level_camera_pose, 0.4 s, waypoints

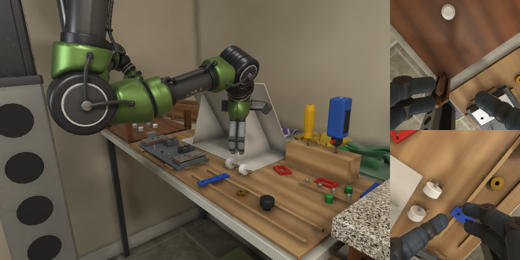R 108 254 693, -3 100 2, -24 1 -97, 16, tips 0 -16 143, 12 17 145, -12 17 145. L -275 207 1164, 0 100 0, 99 0 -12, 40, tips 0 29 129, 12 -28 131, -12 -28 131. Base. Camera 366, -1 28 96, 100 5 0
R527564423497600502476501403016t500500500i500500500m500500500 L431552541500600500599500488040t500500500i500500500m500500500 B500500500

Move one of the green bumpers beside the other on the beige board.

R552564390499600501445500417026t500494502i500504502m500504502
